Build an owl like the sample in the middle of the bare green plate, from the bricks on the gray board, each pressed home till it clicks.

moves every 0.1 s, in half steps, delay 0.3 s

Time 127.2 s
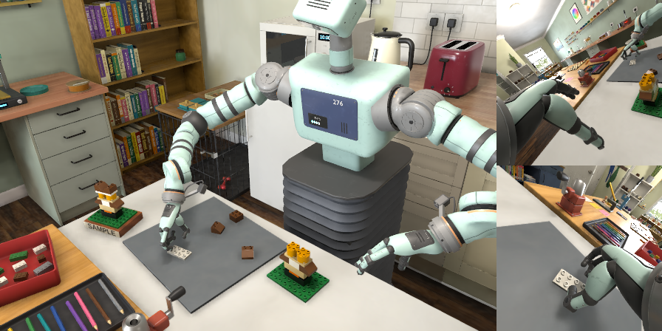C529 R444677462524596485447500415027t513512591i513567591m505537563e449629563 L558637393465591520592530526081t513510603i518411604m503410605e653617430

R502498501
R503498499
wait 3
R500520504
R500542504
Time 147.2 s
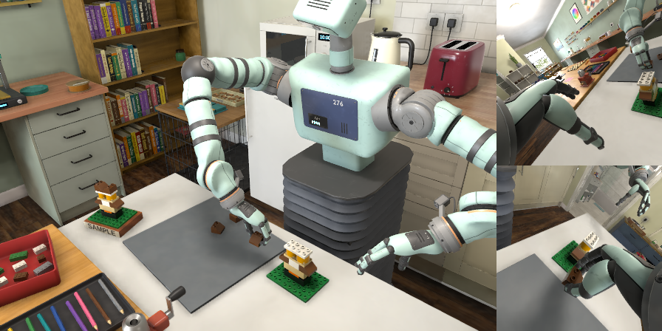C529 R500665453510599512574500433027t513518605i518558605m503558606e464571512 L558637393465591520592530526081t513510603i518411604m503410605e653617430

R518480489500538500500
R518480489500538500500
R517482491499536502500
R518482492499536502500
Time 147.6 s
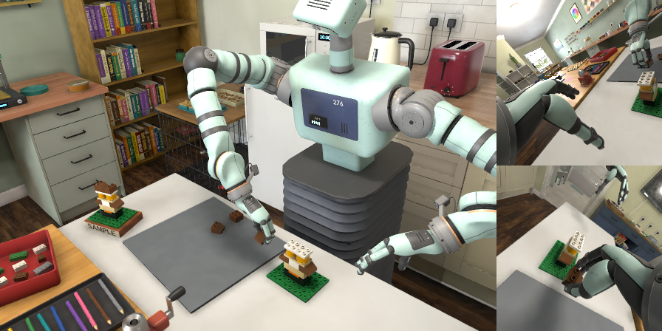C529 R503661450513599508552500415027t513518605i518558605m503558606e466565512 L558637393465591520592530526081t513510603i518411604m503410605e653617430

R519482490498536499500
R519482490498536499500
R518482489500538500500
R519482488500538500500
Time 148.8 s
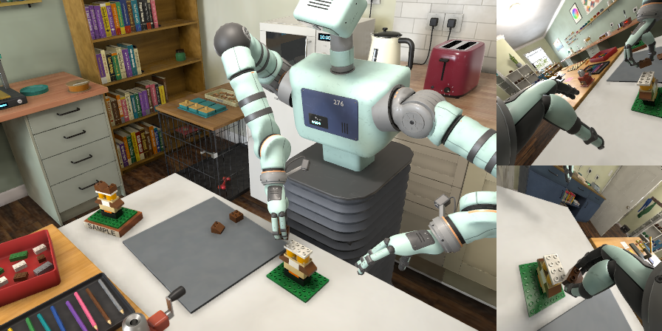C529 R515652441515599497479501402027t513518605i518558605m503558606e488551505 L558637393465591520592530526081t513510603i518411604m503410605e653617430

Re477518501
Re445536508
Re428550514
Re428564514
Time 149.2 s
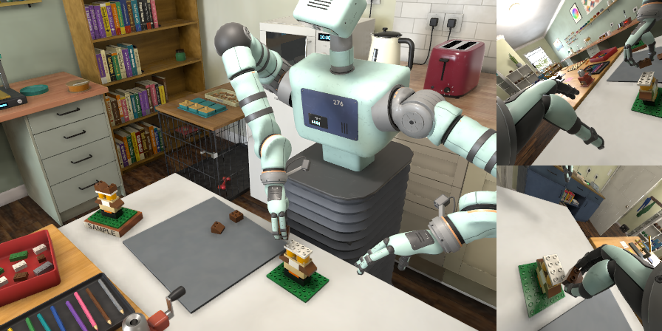C529 R515652441515599497479500402027t513518605i518558605m503558606e488550505 L558637393465591520592530526081t513510603i518411604m503410605e653617430

Re428578517
Re432590519
R501496503498500499500e440598521
Re451606521
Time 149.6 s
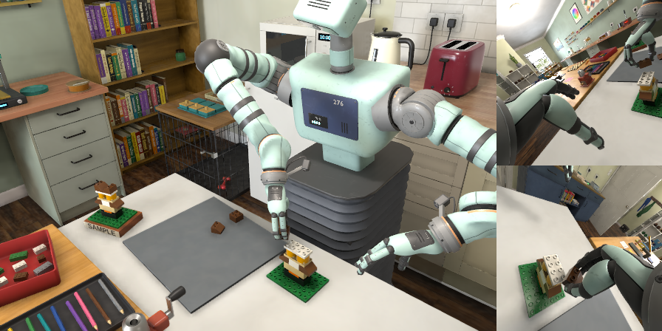C529 R515652441515599497479500402027t513518605i518558605m503558606e474560507 L558637393465591520592530526081t513510603i518411604m503410605e653617430

Re463610520
Re476610518
R506498497498508499500e496574502
R514496492498516499500e517526482
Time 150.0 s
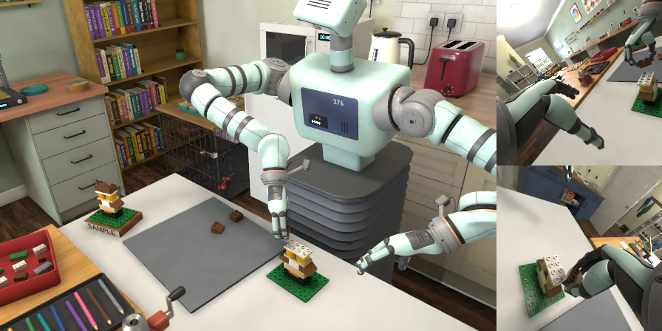C529 R515651441515599497479500402027t513518605i518558605m503558606e461581512 L558637393465591520592530526081t513510603i518411604m503410605e653616430

R519496490500524500500e528502470
R522496490500530500500
R519498490499532502500
R518498489497532501500
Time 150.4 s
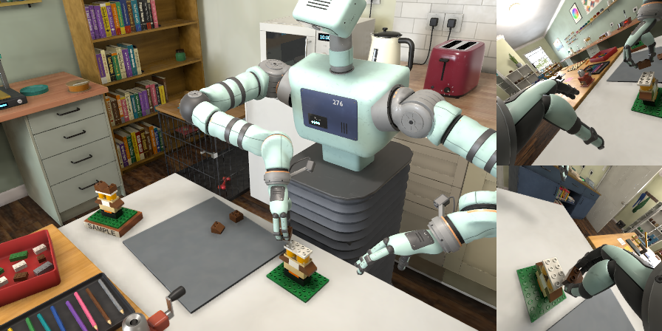C529 R516651440515599496471500404027t513518605i518558605m503558606e459596513 L558637393465591520592530526081t513510603i518411604m503410605e653617430

R518500489498530499500
R518500489500530500500
R518500492500530500500
R518502492500526500500
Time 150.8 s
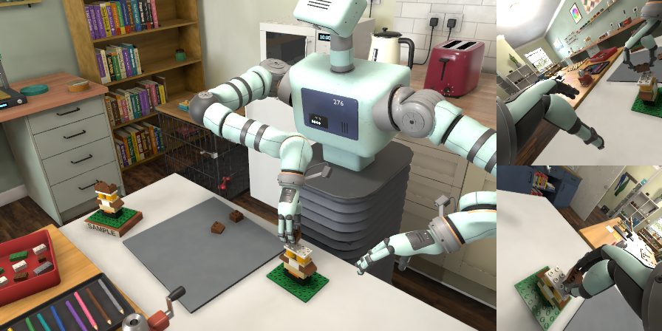C529 R520652437514599492451500413027t513518605i518558605m503558606e467595506 L558637393465591520592530526081t513510603i518411604m503410605e653617430

R516508493500520500500
R512512495499512502500
R506508497499506502500
R503504499
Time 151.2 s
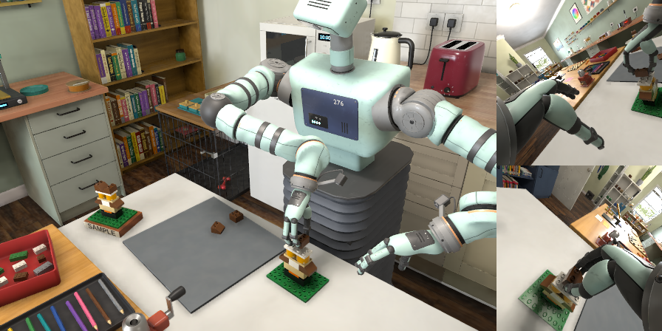C529 R525653434512599490432501427027t513518605i518558605m503558606e475594499 L558637393465591520592530526081t513510603i518411604m503410605e653616430

hold
hold
R500498504
hold
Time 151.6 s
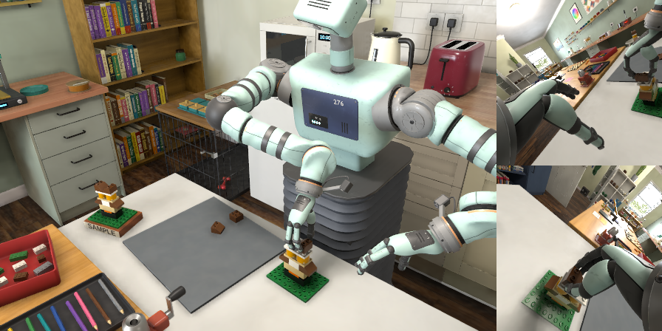C529 R526655433511599489429500430027t513518605i518558605m503558606e479595497 L558637393465591520592530526081t513510603i518411604m503410605e653616430

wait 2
R502500501
R502502501500498500500
hold
R501500503
R501500503
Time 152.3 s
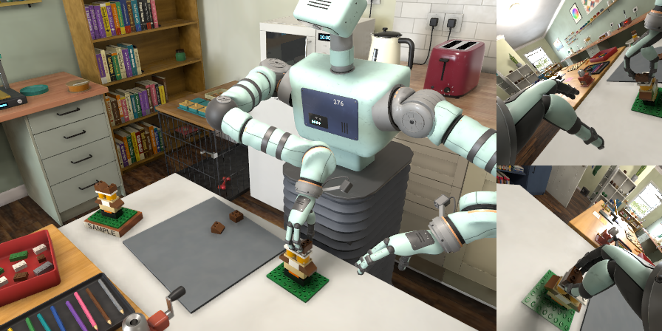C529 R526655433511599489429500430027t513518605i518558605m503558606e479595497 L558637393465591520592530526081t513510603i518411604m503410605e653617430

R501502503
hold
hold
R501500503t500514497i499491498m501494498
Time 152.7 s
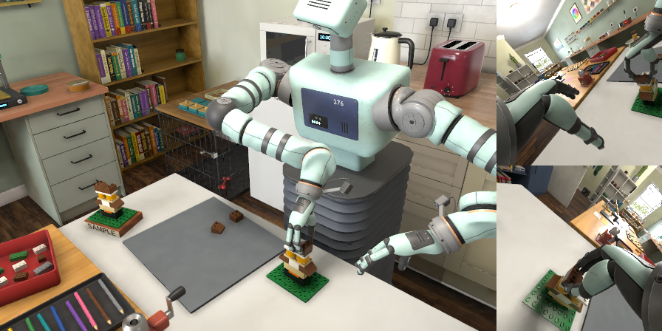C529 R526656433511599489429500429027t513518605i518558605m503558606e479596497 L558637393465591520592530526081t513510603i518411604m503410605e653617430

R501502503t501523494i499485496m501491497
R498506503t502527491i499483494m501490496
R498510503t502528491i500482494m500489496
R498512503
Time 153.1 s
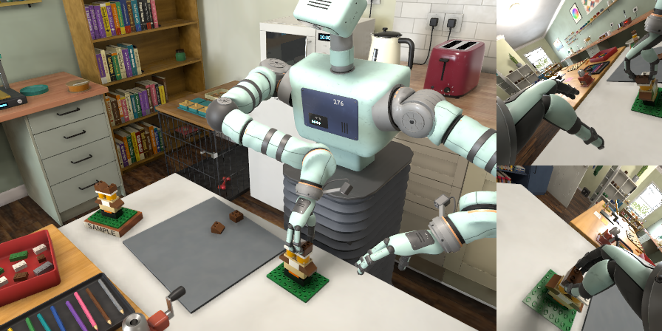C529 R526657432511599489429500429027t513518605i518558605m503558606e479596497 L558637393465591520592530526081t513510603i518411604m503410605e653617430

R500510504
R500510504
hold
hold
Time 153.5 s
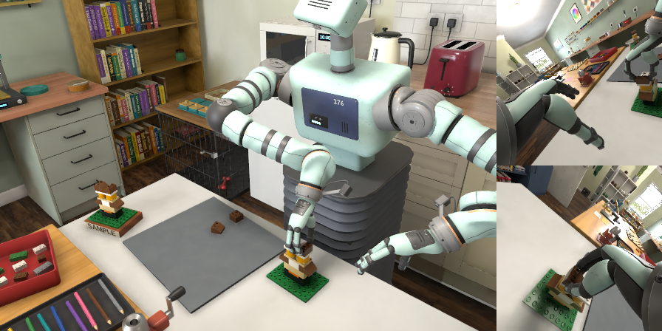C529 R526658433511599489429500429026t513519605i517557605m504557605e479597497 L558637393465591520592530526081t513510603i518411604m503410605e653617430

R501502503t501514497i499491498m500495499
R501498503t500501500i500499500m500499500
R501496503t500499500i500501500m500501500
Rt500499500i500502500m500502500
R501496503t500499500i500502500m500502500
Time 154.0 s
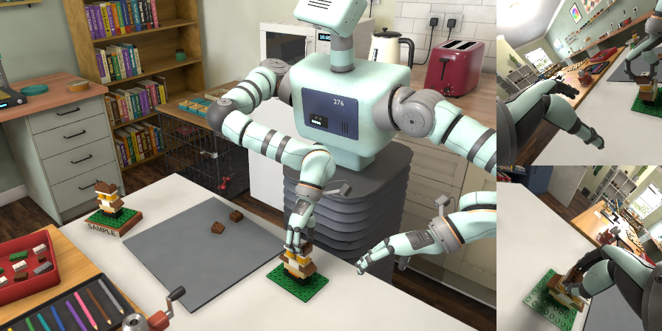C529 R526658433511599489429500429026t513519605i518557605m504557605e479597497 L558637393465591520592530526081t513510603i518411604m503410605e653617430

R500494504t500498500i500502500m500503500
R496486507t500492500i500508500m500508500
R491476511t500491500i500510500m500510500
R475474525498498499500t500493500i500509500
R458480541498494499500t500497500
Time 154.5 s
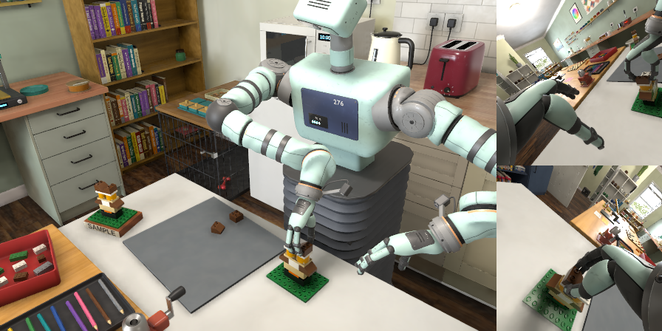C529 R526657433511599489429500429032t513516605i518560605m504560605e479597497 L558637393465591520592530526081t513510603i518411604m503410605e653617430

R442490557498490496500m500502500
R432500567498486496500
R427508571498486496500
R428514570498486496500e424510593
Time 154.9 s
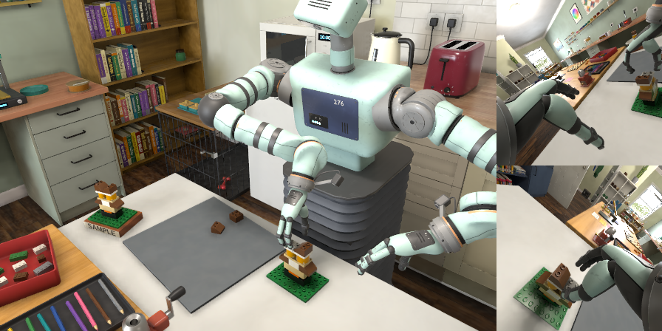C529 R521653438511599488431499428049t513508605i518570606m504570605e472594502 L558637393465591520592530526081t513510603i518411604m503410605e653617430

R428518570498486496500e435510599
R428520570498486496500
R429522568498486496500
R429526568498486495500
